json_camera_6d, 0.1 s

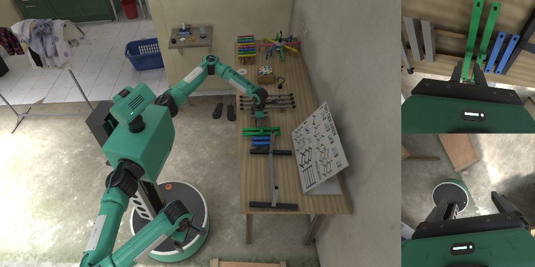R -57 412 1098, 11 65 75, -31 74 -60, 110. L 348 -69 1656, 12 66 74, -6 75 -66, 28. Base. Camera 1340, -11 -65 -75
{"right": {"position": [-0.057, 0.412, 1.098], "rotation": [0.943, 0.169, -0.287, -0.315, 0.738, -0.597], "gripper": 0.110}, "left": {"position": [0.348, -0.069, 1.656], "rotation": [0.992, -0.031, -0.126, -0.059, 0.753, -0.655], "gripper": 0.028}, "base": [0.000, 0.000, 0.000]}

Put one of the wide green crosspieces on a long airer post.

{"right": {"position": [-0.057, 0.412, 1.098], "rotation": [0.943, 0.169, -0.287, -0.314, 0.738, -0.597], "gripper": 0.110}, "left": {"position": [0.348, -0.067, 1.659], "rotation": [0.992, -0.031, -0.126, -0.059, 0.753, -0.656], "gripper": 0.028}, "base": [0.000, 0.000, 0.000]}
